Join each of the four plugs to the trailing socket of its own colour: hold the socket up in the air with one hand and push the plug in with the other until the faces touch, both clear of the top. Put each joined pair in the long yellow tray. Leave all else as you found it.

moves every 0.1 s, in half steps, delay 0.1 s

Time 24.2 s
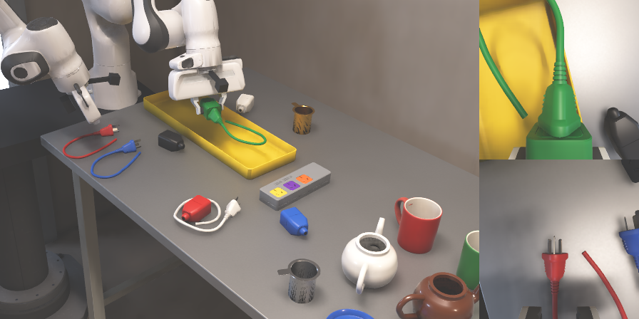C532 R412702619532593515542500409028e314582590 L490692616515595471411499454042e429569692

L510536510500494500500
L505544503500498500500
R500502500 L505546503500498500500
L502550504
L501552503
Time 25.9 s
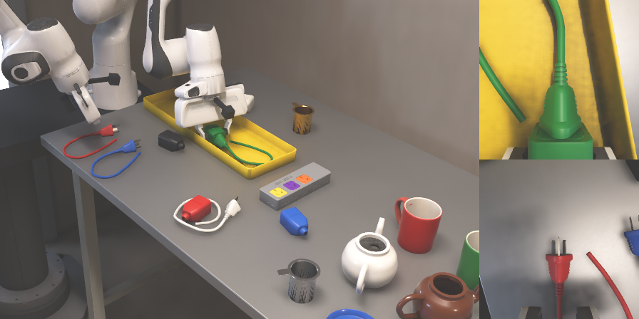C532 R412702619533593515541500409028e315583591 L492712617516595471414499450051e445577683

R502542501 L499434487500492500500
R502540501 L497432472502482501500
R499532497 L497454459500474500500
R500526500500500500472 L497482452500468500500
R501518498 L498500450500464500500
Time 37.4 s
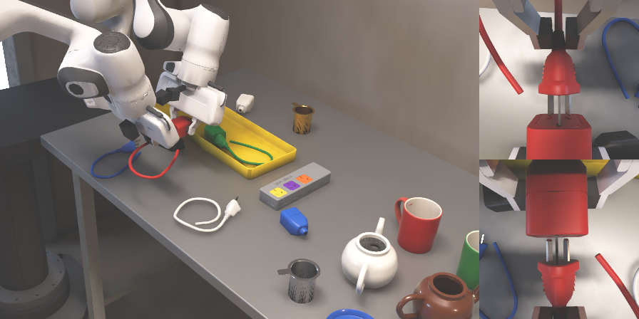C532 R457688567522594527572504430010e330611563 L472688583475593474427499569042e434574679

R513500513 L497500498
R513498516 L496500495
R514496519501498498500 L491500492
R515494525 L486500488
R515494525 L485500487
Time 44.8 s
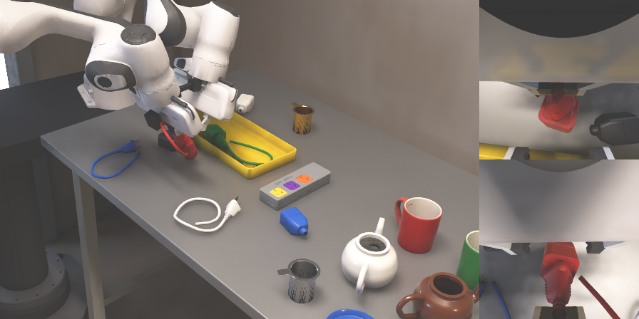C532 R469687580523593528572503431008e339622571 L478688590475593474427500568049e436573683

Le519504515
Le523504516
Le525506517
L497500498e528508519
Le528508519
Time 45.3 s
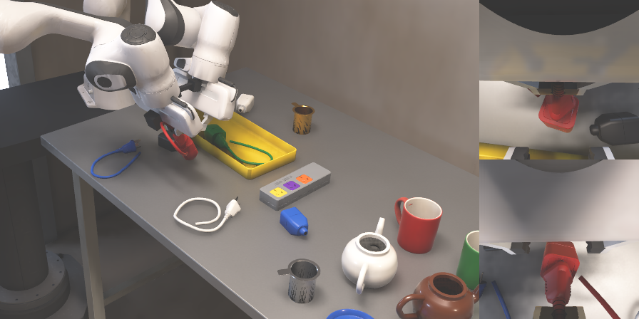C532 R469687579523593528572503431008e339622571 L478688589475593474427500568049e443575688

L488500489
L479500478
L469498471
L466500472501502498460e507506493
L468500476502504497460e504504493
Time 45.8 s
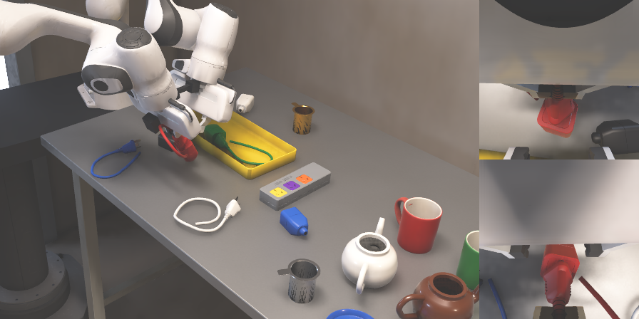C532 R468687577526592530572502431008e337621569 L476688586473592472426500568049e447577689

L472500481506504495460e493500488
L473500486507504493460
L475502488506504492479
hold
hold
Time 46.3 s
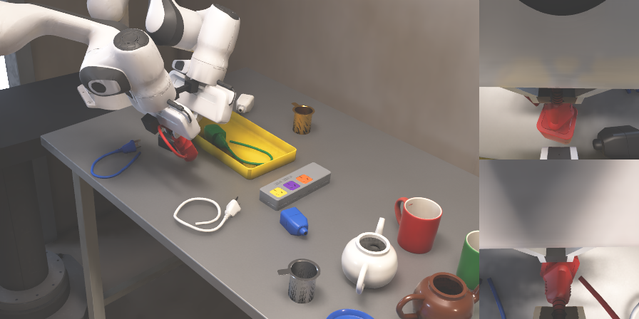C532 R468687577526592530572502431008e337621568 L476688585471591470427500568000e450578690

R503504524 L475500490510502490500
R501504523
hold
R503504521
hold
R504502522
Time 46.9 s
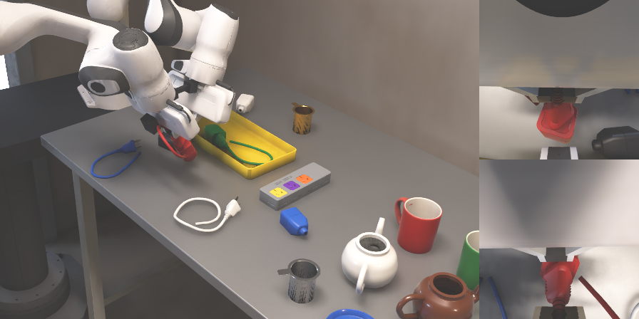C532 R468687576526592530572502431008e337620568 L475688585472591470427499568000e449577690

hold
L480500491508504491540
R503502517 L486500495508504491540
R503502509 L493502503508502491540
R502502504 L505502511507502490540
R501500498 L513502516506502492531
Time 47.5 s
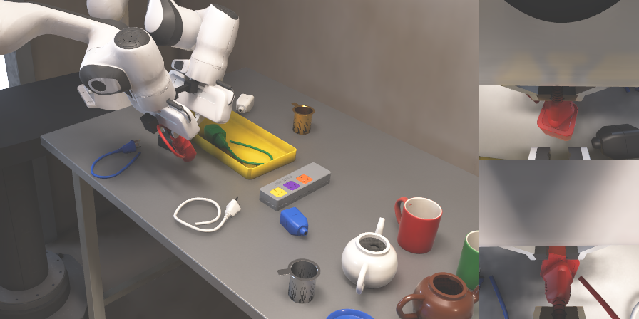C532 R468687577524593529572503431008e338621570 L476688586473592472427499568036e448577690

L521500522
R499498494 L526500522
L516500516
hold
L500500500
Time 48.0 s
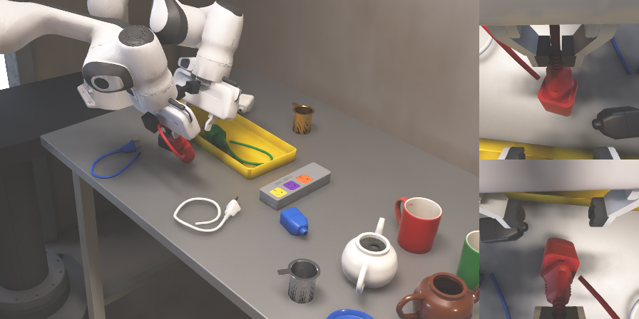C532 R468687576522594528572504431008e338622570 L480688591475593474428500569056e447576691

hold
R498500499
R491508492
R484516482
R476522474
R473524472501500498500
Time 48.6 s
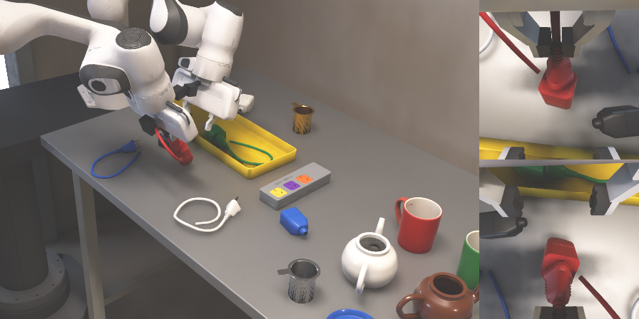C532 R465690574522594527572503431008e336619567 L480688591475593474428500569056e447576691

R471524471
R471526468
R473528469498500499500 L496504495503500499500
R473528472 L491508489505500496500
R475532476 L485516483508500491500
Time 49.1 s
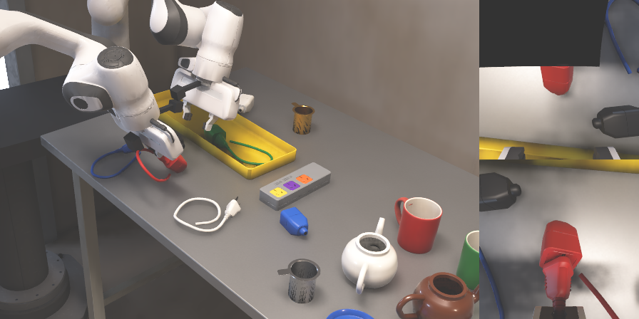C532 R458697566524593527572502431008e331615561 L480689590476594475428499569056e447577689

R477534477 L480522479511500488500
R480536479497500501500 L475526473515500486500
R484534482 L473528469517500482500
R486534485 L472530466517502482500
R487536487 L474530468517502482500
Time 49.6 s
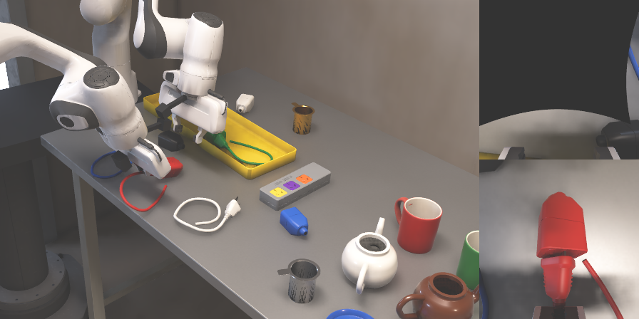C532 R452706560524593526572501431008e330616557 L474695583488598488428500569056e447579679

R490534490498500499500 L476526474515500486500
R491528489 L479520478512500486500
R495516494 L485514483510500490500
R497508498500500500522 L489510488506502495500
L496506495
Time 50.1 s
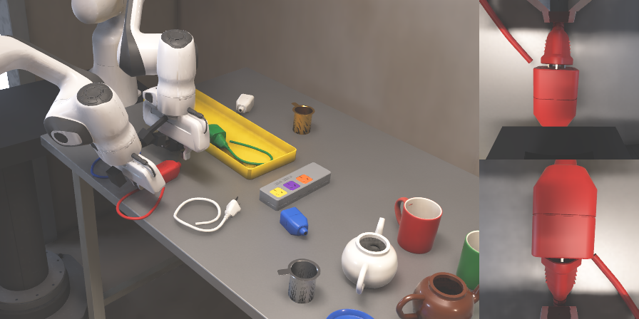C532 R450713557525593525572500431000e330618556 L468701577499600499428500569056e446583671

R500502500
R500502500
hold
hold
hold
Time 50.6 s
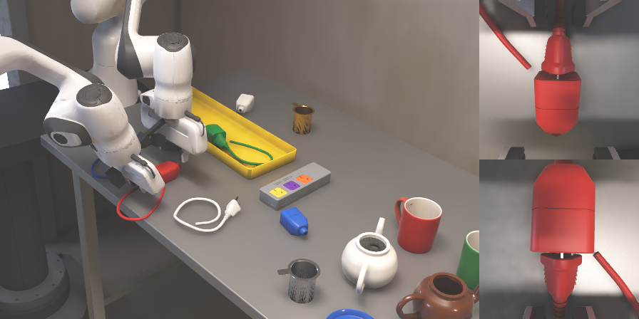C532 R450713558525594525572500431022e330618556 L468702576500600500428500570056e447583670

hold
R502500501501502498500 L501514498
L503530499501502498500
R503502499502502501500 L503540499503504499500
R503502499502504501500 L504538498
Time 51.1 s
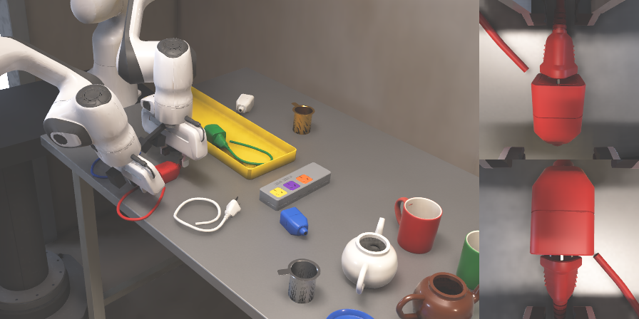C532 R450713558525593526571500430022e330619556 L468707576500600501429499571056e449586668

R503502502 L501534498500502500500
L499526502
R502500501 L500514500
hold
hold
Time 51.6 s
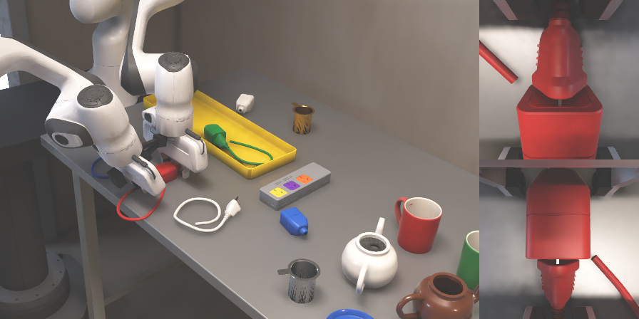C532 R450714558525593526570501429022e330619556 L469713576500600501430499571056e451589665

R500500500500500500478 L500500500500500500460
L500500500500500500460
L500500500500500500460
hold
L500500500500500500462
hold
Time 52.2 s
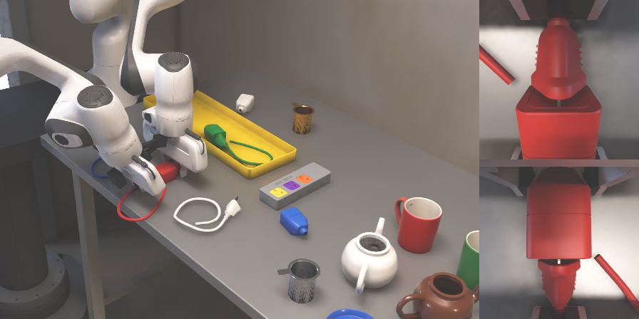C532 R450714558525593526570501429010e330619556 L469713576500600501430499571038e451589665

R500498500 L500498500
R500486500 L500486500
R500470500 L500470500
R500456500 L500454500
R498448499 L498448499
R498444499 L500444500
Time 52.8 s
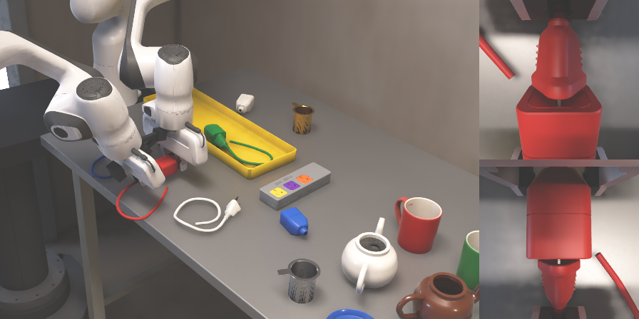C532 R451706558526593526570500429010e328614557 L469706576500600501430499571038e448584669

R500446500 L500446500
R500458500 L500458500
R500472500 L500472500
R500484500 L500486500
hold
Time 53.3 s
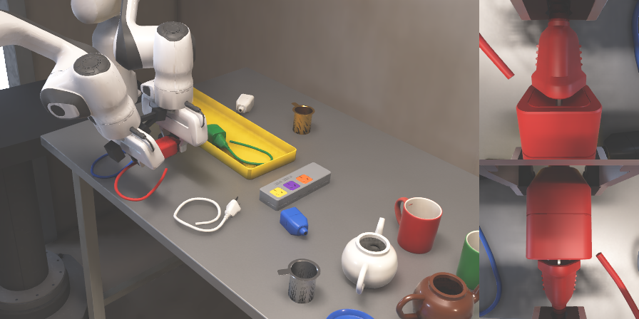C532 R450695558525593526570501429010e326609558 L468694576500600501430499571038e443580672

hold
hold
R504498505501500498500 L498500496
R508498510 L495500494
R512498515501498498500 L490500490
R514496522 L485500487
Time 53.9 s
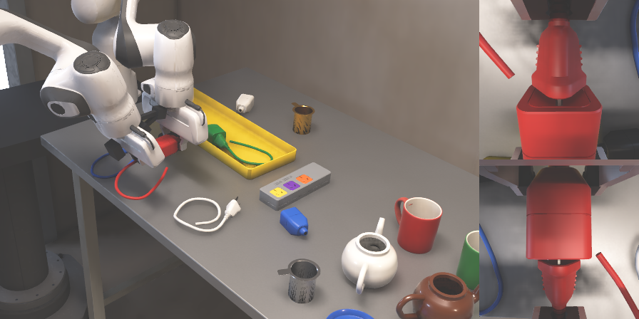C532 R451695558526593526570501429010e326610557 L469694576500600502430499571038e443580672

R516494526 L481500485
R519494530 L478500483
R516494530
hold
hold
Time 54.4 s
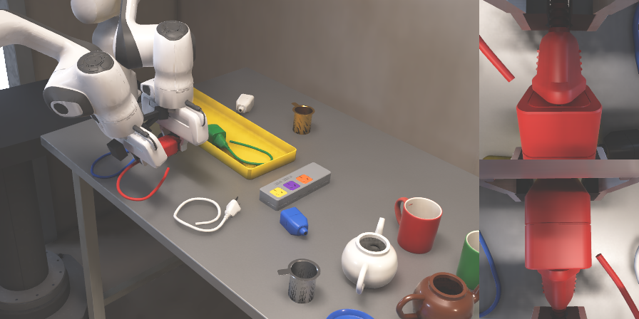C532 R452695558525593525570501429010e327610558 L469694575500600502429499571038e443580672

hold
R516492530 L478500483
R517490531 L476500481
hold
L474498482
R516492533
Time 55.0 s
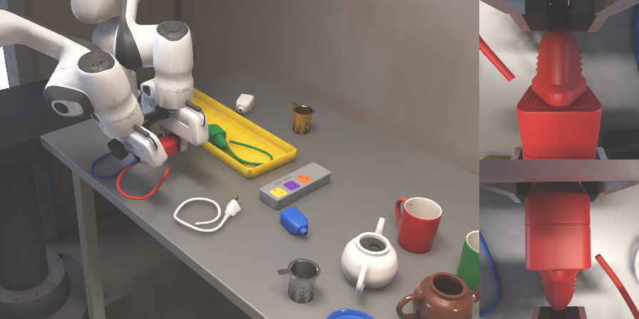C532 R452695558525594525570501429010e327610558 L469694575501600502429499570038e443581672

hold
L476500481
R512494528 L480500487
R508496520502500497500 L486498493
R504496515 L492498497
R500502507 L497500501
R499514504 L499514502
